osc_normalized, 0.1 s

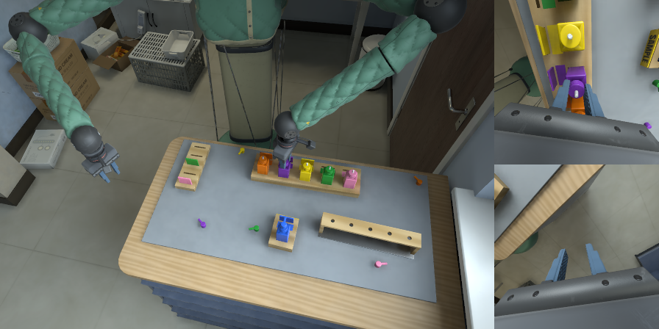R 693 -458 141, 0 0 -100, 80 -60 0, 36. L 625 173 116, 0 0 -100, 87 -50 0, 27. Base. Camera 1351 106 1159, -56 -6 -82, -3 100 -5

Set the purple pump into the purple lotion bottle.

[0.000, 0.000, 0.000, 0.000, 0.000, 0.000, 0.35, 0.003, -0.003, -0.001, 0.000, 0.003, -0.327, 0.62, 0.000, 0.000, 0.000]
